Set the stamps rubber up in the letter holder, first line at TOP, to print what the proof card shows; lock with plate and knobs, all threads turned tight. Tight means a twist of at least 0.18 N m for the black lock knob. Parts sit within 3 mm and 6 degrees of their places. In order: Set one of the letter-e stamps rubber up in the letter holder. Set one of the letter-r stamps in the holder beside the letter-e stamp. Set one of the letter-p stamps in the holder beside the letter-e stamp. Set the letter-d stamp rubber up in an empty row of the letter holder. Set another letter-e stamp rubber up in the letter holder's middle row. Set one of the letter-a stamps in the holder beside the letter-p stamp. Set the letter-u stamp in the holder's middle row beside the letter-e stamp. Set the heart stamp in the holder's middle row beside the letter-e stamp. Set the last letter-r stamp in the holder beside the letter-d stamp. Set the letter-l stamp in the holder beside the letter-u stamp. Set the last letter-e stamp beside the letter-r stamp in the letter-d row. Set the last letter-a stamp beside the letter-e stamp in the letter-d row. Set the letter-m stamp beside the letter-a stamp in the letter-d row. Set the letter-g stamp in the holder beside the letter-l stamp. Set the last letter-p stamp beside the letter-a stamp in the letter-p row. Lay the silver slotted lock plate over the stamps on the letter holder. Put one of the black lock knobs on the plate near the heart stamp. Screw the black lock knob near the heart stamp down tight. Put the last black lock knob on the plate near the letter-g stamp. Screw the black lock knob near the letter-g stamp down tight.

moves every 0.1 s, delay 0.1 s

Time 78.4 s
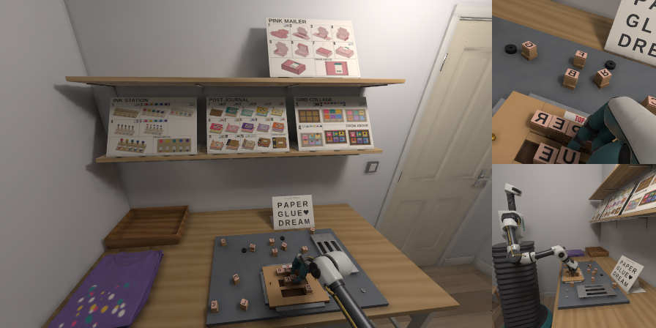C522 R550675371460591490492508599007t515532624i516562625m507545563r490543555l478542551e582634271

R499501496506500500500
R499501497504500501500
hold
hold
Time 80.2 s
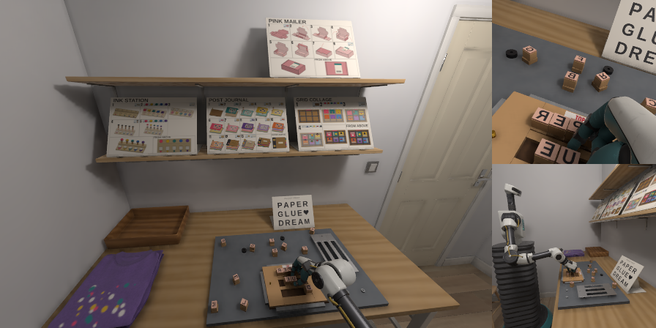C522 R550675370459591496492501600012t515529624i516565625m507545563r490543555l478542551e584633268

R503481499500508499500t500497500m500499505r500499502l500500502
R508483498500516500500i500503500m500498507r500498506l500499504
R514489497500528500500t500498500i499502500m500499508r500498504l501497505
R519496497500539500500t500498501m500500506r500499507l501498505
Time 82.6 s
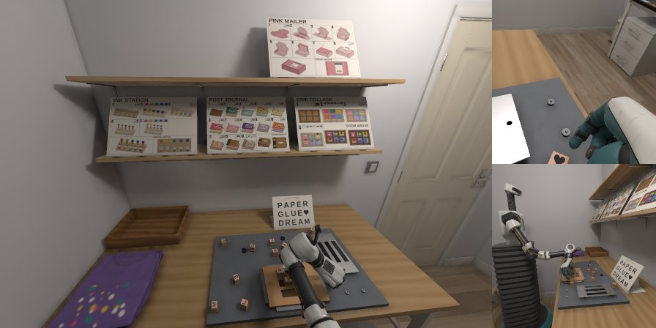C522 R588673369526591531577500436017t515524625i515569625m507543574r490540566l478539559e553635291

R505518501t500506500i500496501
R503512502
R502506502t500506500i500495500
Rt500505500i501493500
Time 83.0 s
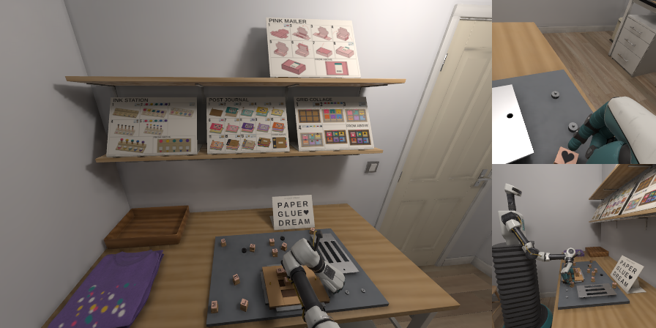C522 R590679370526591531577500437010t515530625i515566626m507543574r490540566l478539559e553634291

R500499499t500505500i501493500
Rt500501500i500498500
Rt500506498i500495498m500500499
Rt501511496i501490496m500500497r500500497l501500498
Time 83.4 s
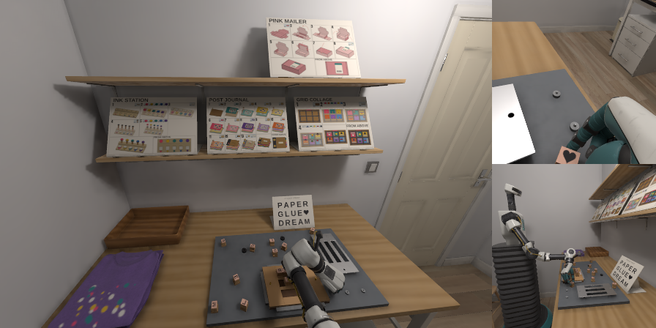C522 R590679370526591531577500437007t515531625i515563626m507543574r490540566l478539559e553634292

Rt501514495i502487495
Rm500500497r500500497l501501497
R499498499t501514496i502487496m500500497r500500497
Rm500500497r500500497l501500498
R499497499m500500497r500500497l500500498
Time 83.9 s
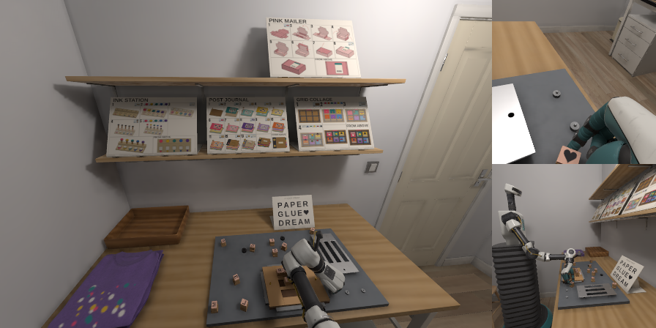C522 R590679370526591531577500437006t515532624i515562625m507544570r490540562l479540556e553634291

hold
Rt501513496m500500497r500501497l500500498
hold
Rm500500497r500501498l500501498
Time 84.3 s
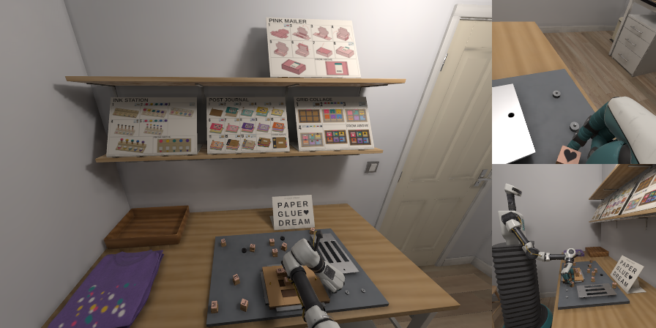C522 R590679370526591531577500437006t515533624i515562625m507544566r490541558l479540553e553634291

R499497499
R499496499m500501498r499501498
R499491499
R500484498m500501498r500501499l500501499
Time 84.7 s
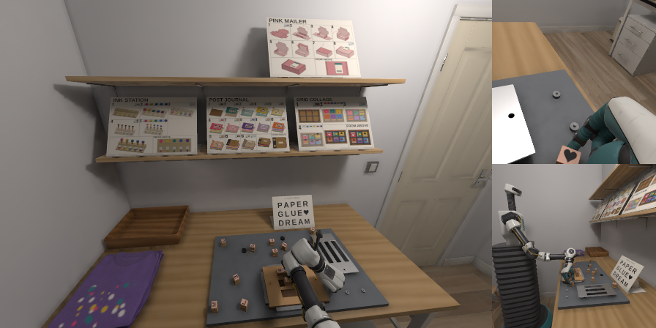C522 R590678370526591531577500437006t515533624i515562625m507545564r490542556l478541552e553634291

R498475498500498500500
R494468498500493500500
R485470498501482501500
R475481497501467501500
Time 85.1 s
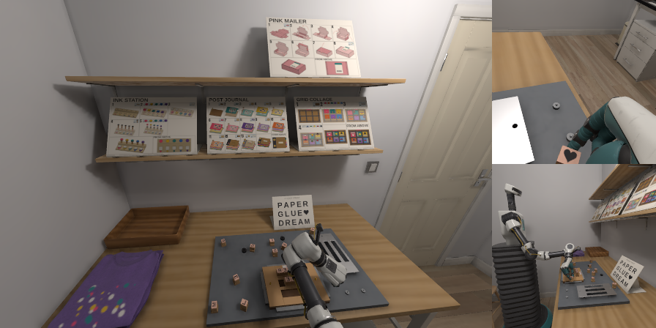C522 R587666370521591535585501447006t515533624i515562625m507545562r490542556l478542551e555636287

R467492497501457502500
R463497497500451502500
R462498498500448502500
R461499499500447502500
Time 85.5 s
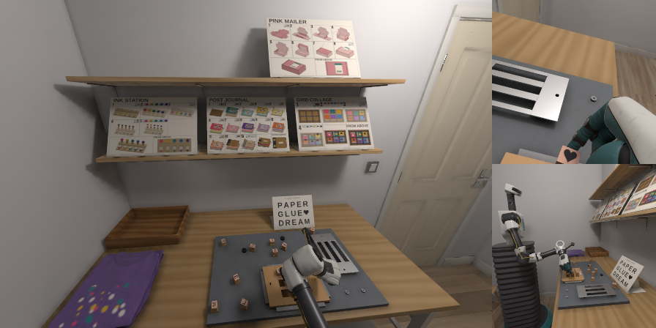C522 R571665370491592539599504514006t515533624i515562625m507545562r490542556l478542551e559643270

R461499500500447503500
R461499501499448503500
R459499502498447502500
R458499502498447502500
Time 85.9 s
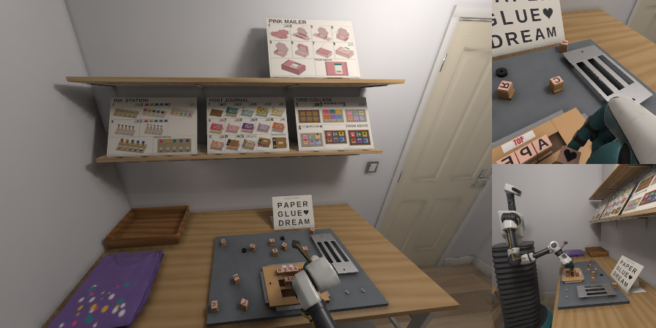C522 R553665369464592518560507580006t515533624i515562625m507545562r490542556l478542551e569641263

R460499503498450502500
R464499503498455502500
R473503502499467501500
R484511501499480501500
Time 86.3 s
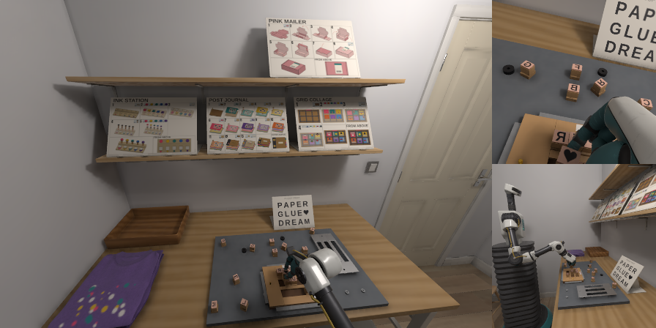C522 R538666368460591491500510600006t515533624i515562625m507545562r490542556l478542551e572638271

R492516500499491501500
R497514500
R499509499
hold
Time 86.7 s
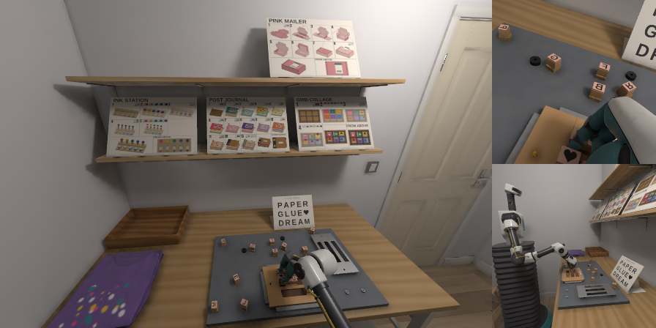C522 R536672368461591487492511599006t515533624i515562625m507545562r490542556l478542551e570639272

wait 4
R499499500
hold
hold
hold
R500499500
R502501500
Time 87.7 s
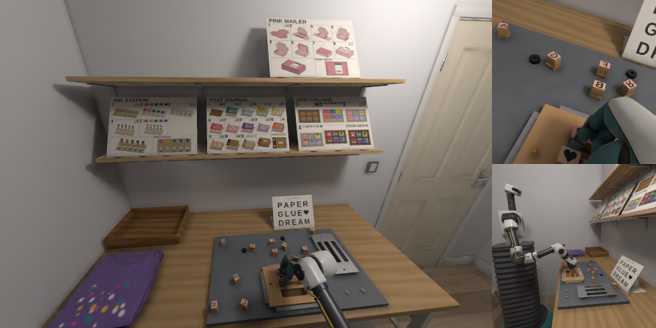C522 R536672368460591487492511599006t515533624i515562625m507545562r490542556l478542551e570639272

R504502500
R504502500
R502502501
R500503502
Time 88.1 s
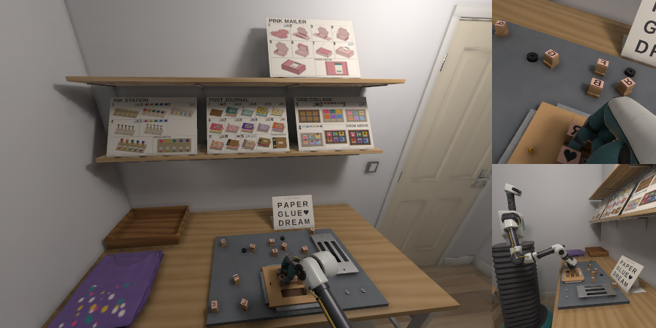C522 R538674369460591487492511599006t515533624i515562625m507545562r490542556l478542551e571639272

R499503502501500500500
R499502500504500500500
R499502497506500500500
R499502496507500501500
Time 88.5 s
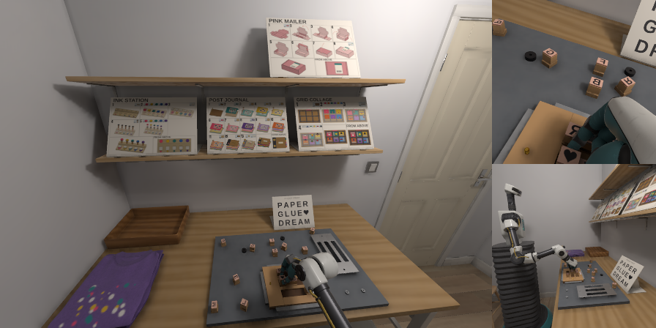C522 R538675369460591490492507599006t515533624i515562625m507545562r490542556l478542551e571639270

R499502496506500501500
hold
hold
R499499501t501511497i502487496r499501500
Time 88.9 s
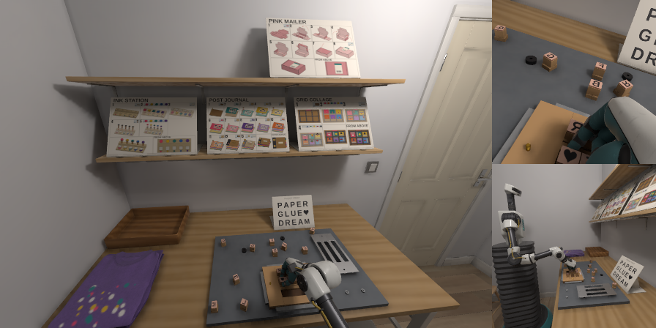C522 R538676369459591496492501600006t515533624i515562625m507545562r490542556l478542551e572640267

Rt501505499i501494499
R499500501t500499500i500501500r500499500
Rt500498500i500503500r501499500
R499499500t500496500i500505500
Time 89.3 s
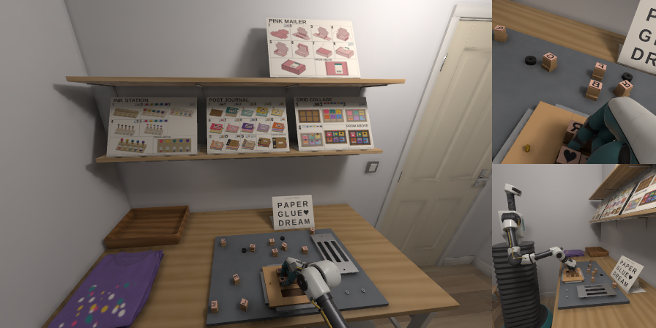C522 R538677369459591496492501600008t515531625i515563626m507545562r490542556l478542551e572640267

R499497500
R499493500
R499488500i499503500
R499481500m500499502r500500502l500499501
